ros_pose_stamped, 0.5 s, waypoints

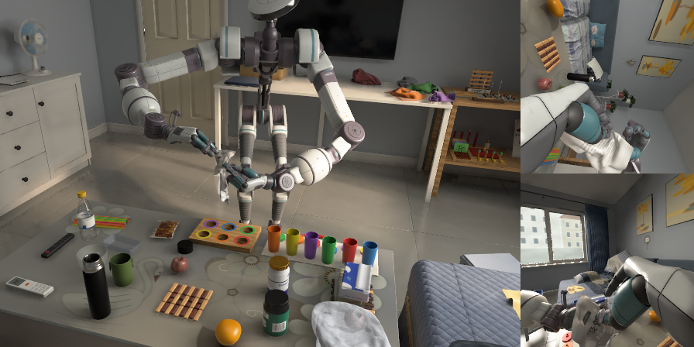R 710 -252 410, 1 76 -65, 79 38 47, 17, tips 22 32 153, 23 84 154, 9 54 93. L 727 -192 357, -20 -81 56, -83 44 34, 0, tips 14 -52 153, 26 -63 155, 9 -56 79. Camera 2145 -167 967, -91 7 -41, 6 100 3
right_pose: {position: {x: 0.7105, y: -0.2520, z: 0.4102}, orientation: {x: -0.403, y: -0.812, z: -0.381, w: 0.180}}
right_gripper: {position: 0.0171}
right_thumb: {thumb_x: 0.0216, thumb_y: 0.0318, thumb_z: 0.1533}
right_index: {index_x: 0.0231, index_y: 0.0842, index_z: 0.1545}
right_middle: {middle_x: 0.0085, middle_y: 0.0543, middle_z: 0.0928}
left_pose: {position: {x: 0.7267, y: -0.1916, z: 0.3568}, orientation: {x: 0.361, y: -0.303, z: 0.386, w: 0.793}}
left_gripper: {position: 0.0000}
left_thumb: {thumb_x: 0.0142, thumb_y: -0.0525, thumb_z: 0.1526}
left_index: {index_x: 0.0258, index_y: -0.0631, index_z: 0.1547}
left_middle: {middle_x: 0.0089, middle_y: -0.0557, middle_z: 0.0789}

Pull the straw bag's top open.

right_pose: {position: {x: 0.6967, y: -0.2411, z: 0.3912}, orientation: {x: -0.385, y: -0.806, z: -0.431, w: 0.128}}
right_gripper: {position: 0.0172}
right_thumb: {thumb_x: 0.0213, thumb_y: 0.0310, thumb_z: 0.1529}
right_index: {index_x: 0.0224, index_y: 0.0846, index_z: 0.1548}
right_middle: {middle_x: 0.0081, middle_y: 0.0543, middle_z: 0.0932}
left_pose: {position: {x: 0.7268, y: -0.1916, z: 0.3566}, orientation: {x: 0.361, y: -0.303, z: 0.386, w: 0.793}}
left_thumb: {thumb_x: 0.0252, thumb_y: -0.0857, thumb_z: 0.1373}
left_index: {index_x: 0.0316, index_y: -0.0302, index_z: 0.1377}
left_middle: {middle_x: 0.0089, middle_y: -0.0555, middle_z: 0.0787}
